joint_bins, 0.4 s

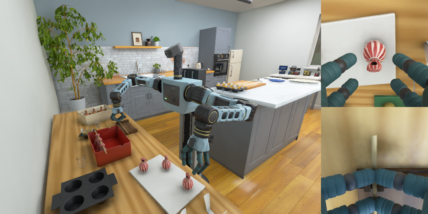R joints 107 65 -120 111 -88 74 47, 438 -291 25, 0 0 -100, -100 6 0, 0, tips 19 -6 109, 19 6 108, -19 6 108, -19 -6 108. L joints 117 106 -108 108 -94 86 92, 391 519 110, 26 -1 -97, 2 100 0, 42, tips 19 29 131, 19 -29 131, -19 -29 131, -19 29 131. Torso joints 631. Base. Camera 773 888 540, -51 -80 -32, -84 54 -2

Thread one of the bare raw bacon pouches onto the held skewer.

133 130 132 129 132 136 127 0 128 129 127 128 126 126 128 126 127 128 130 126 128 128 128 128 128 128 128 96 128 128 128 128 128 128 128 128 128 128 128 128 128 128 128 128
